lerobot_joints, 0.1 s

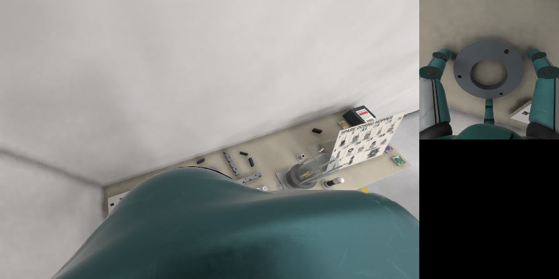R joints -37 0 73 -31 -98 -49, 298 95 775, 0 0 -100, 1 100 0, 148, tips 0 -83 153, 72 41 152, -72 42 153. Torso joints 825. Base. Head -20 62. Camera 90 -22 1700, 44 -16 -88, -34 -94 0
{"j1.pos": -37.1, "j2.pos": 0.0, "j3.pos": 72.5, "j4.pos": -30.9, "j5.pos": -98.3, "j6.pos": -49.4, "grip.pos": 100, "thumb_x.pos": 0.0, "thumb_y.pos": -82.7, "thumb_z.pos": 152.7, "index_x.pos": 71.7, "index_y.pos": 41.4, "index_z.pos": 152.4, "middle_x.pos": -72.3, "middle_y.pos": 41.8, "middle_z.pos": 152.5, "t1.pos": 824.6, "forward.pos": 0.0, "left.pos": 0.0, "turn_left.pos": 0.0, "pan.pos": -20.0, "tilt.pos": 62.0}

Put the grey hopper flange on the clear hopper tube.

{"j1.pos": -37.1, "j2.pos": -0.1, "j3.pos": 72.6, "j4.pos": -30.9, "j5.pos": -98.3, "j6.pos": -49.5, "grip.pos": 91, "thumb_x.pos": 0.0, "thumb_y.pos": -75.8, "thumb_z.pos": 152.8, "index_x.pos": 63.7, "index_y.pos": 37.1, "index_z.pos": 152.6, "middle_x.pos": -65.2, "middle_y.pos": 37.9, "middle_z.pos": 152.8, "t1.pos": 824.6, "forward.pos": 0.0, "left.pos": 0.0, "turn_left.pos": 0.0, "pan.pos": -20.0, "tilt.pos": 62.0}
